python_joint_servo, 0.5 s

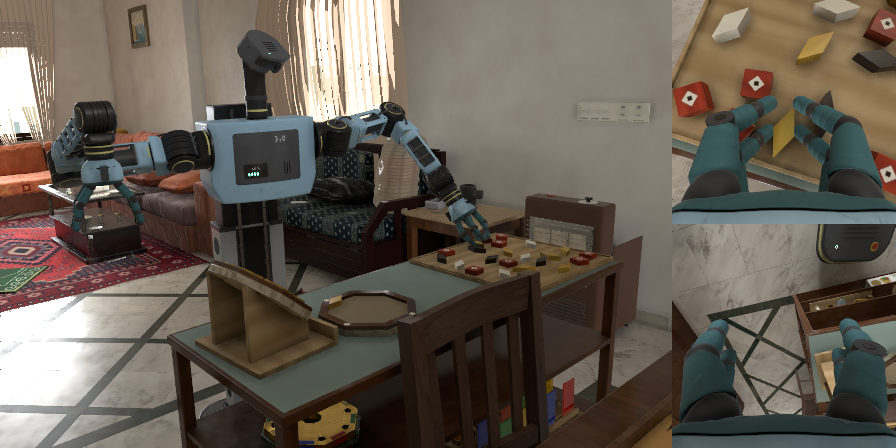R joints 130 98 -105 113 -85 115 106, 337 -463 1061, 0 0 -100, 0 100 0, 112, tips 19 -66 131, 19 66 131, -19 66 131, -19 -66 131. L joints 65 117 -101 118 -135 28 -30, 346 579 855, 53 29 -80, 48 -88 0, 15, tips 19 17 130, 19 -15 130, -19 -18 130, -19 18 130. Torso joints 677. Base. Camera 1693 -601 1342, -86 44 -24, 46 89 -4
right.servo_j([2.265, 1.718, -1.826, 1.964, -1.490, 2.007, 1.847])
right.gripper.move(0.112)
right.move_thumb(0.019, -0.066, 0.131)
right.move_index(0.019, 0.066, 0.131)
right.move_middle(-0.019, 0.066, 0.131)
right.move_ring(-0.019, -0.066, 0.131)
left.servo_j([1.141, 2.047, -1.754, 2.058, -2.354, 0.495, -0.520])
left.gripper.move(0.015)
left.move_thumb(0.019, 0.017, 0.130)
left.move_index(0.019, -0.015, 0.130)
left.move_middle(-0.019, -0.018, 0.130)
left.move_ring(-0.019, 0.018, 0.130)
torso.move(0.677)
base.move(0.000, 0.000, 0.000)

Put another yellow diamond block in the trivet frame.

right.servo_j([2.266, 1.717, -1.824, 1.962, -1.488, 2.010, 1.848])
left.servo_j([1.115, 2.100, -1.663, 2.096, -2.228, 0.527, -0.622])
left.gripper.move(0.022)
left.move_thumb(0.019, 0.019, 0.131)
left.move_index(0.019, -0.019, 0.131)
left.move_middle(-0.019, -0.018, 0.131)
left.move_ring(-0.019, 0.018, 0.131)
torso.move(0.676)
